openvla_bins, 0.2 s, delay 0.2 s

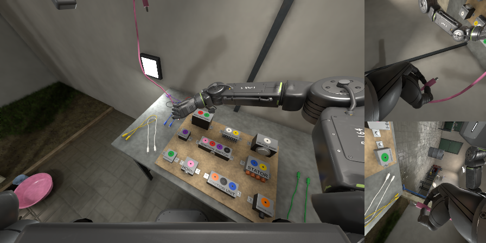R -39 -45 549, -72 -6 69, -55 65 -52, 1, tips 15 29 90, 16 48 92, 5 38 53, -9 35 47, -18 35 43. L -85 -285 268, 0 -36 93, -100 7 3, 2, tips 16 -29 91, 15 -49 91, 5 -38 52, -9 -36 47, -18 -35 42. Base. Head 0 50. Camera 619, 0 -64 -77

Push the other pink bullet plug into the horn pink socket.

129 128 128 128 128 128 0 128 128 128 128 128 128 128 128 128 128 128 128 128 128 128 129 128 128 128 128 128 0 128 128 128 128 128 128 128 128 128 128 128 128 128 128 128 129 132 124 128 128
